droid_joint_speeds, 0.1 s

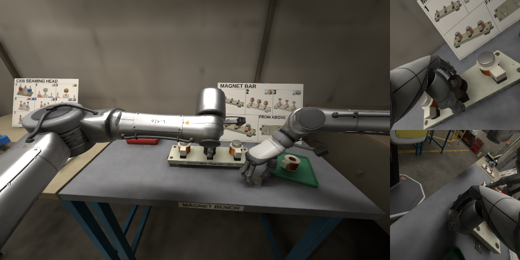R joints 92 102 -85 135 131 -52 -46, 429 -296 16, -1 0 -100, 9 100 0, 30, tips 15 26 134, 25 73 136, 7 72 135, -11 46 60. L joints 98 22 -72 108 62 -89 91, 567 -172 73, 0 0 -100, -97 26 0, 85, tips 10 -1 134, 25 -101 135, 6 -102 135, -11 -44 71. Torso joints 529. Camera 144 -21 394, 86 -18 -48, -20 -98 0

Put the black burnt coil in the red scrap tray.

[0.00, -0.01, 0.00, 0.00, 0.00, 0.00, 0.00, 0.86, 0.000, 0.000, 0.000, 0.000, 0.000, 0.000, 0.000, 0.000, 0.000, 0.000, 0.000, 0.000, -0.01, 0.00, -0.01, 0.00, -0.01, 0.01, 0.00, 0.18, 0.000, 0.000, 0.000, 0.000, 0.000, 0.000, 0.000, 0.000, 0.000, 0.000, 0.000, 0.000, 0.000]
